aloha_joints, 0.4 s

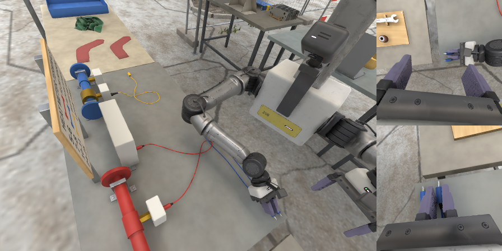R joints 88 10 -95 104 -119 36 33, 457 191 48, 20 78 -59, 97 -25 0, 13. L joints 115 56 -78 109 -77 95 28, 479 257 288, 37 -17 -91, -49 -87 -3, 94. Torso joints 172. Base. Camera 847 81 710, -50 -42 -76, -72 69 8
[2.011, 0.972, -1.365, 1.908, -1.351, 1.655, 0.482, 1.00, 1.538, 0.180, -1.651, 1.819, -2.079, 0.629, 0.574, 0.14, 0.172, 0.000, 0.000, 0.000]

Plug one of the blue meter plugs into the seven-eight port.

[2.017, 0.969, -1.364, 1.902, -1.346, 1.661, 0.480, 1.00, 1.611, 0.369, -1.571, 2.007, -2.154, 0.805, 0.804, 0.01, 0.169, 0.000, 0.000, 0.000]
